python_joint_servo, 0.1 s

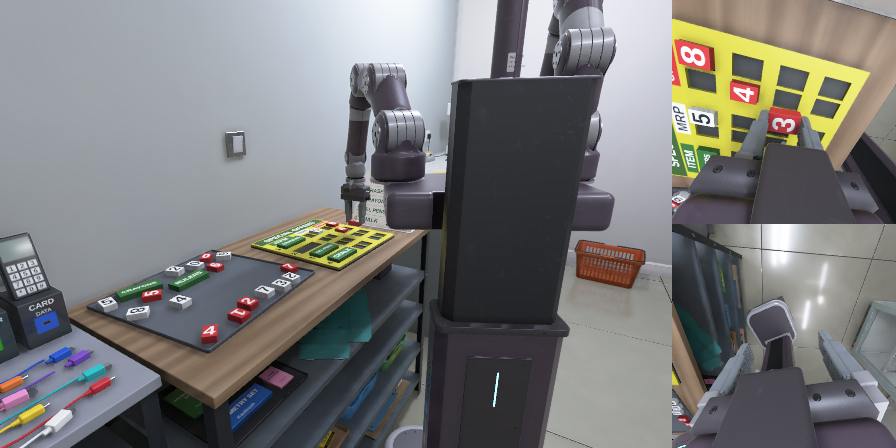R joints 10 -5 29 129 0 27 2, 294 -231 239, 0 0 -100, -21 -98 0, 94. L joints 17 42 29 86 -1 23 -43, 449 305 74, -1 1 -100, -46 -89 0, 42. Torso joints 825. Base. Camera -842 252 457, 95 9 -30, 9 -100 -2
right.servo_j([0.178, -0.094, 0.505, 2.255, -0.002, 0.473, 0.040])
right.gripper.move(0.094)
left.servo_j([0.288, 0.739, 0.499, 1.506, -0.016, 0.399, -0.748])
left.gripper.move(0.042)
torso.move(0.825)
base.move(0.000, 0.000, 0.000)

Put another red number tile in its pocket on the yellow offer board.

right.servo_j([0.180, -0.095, 0.505, 2.257, -0.001, 0.473, 0.038])
left.servo_j([0.264, 0.801, 0.498, 1.456, 0.005, 0.382, -0.787])
left.gripper.move(0.032)
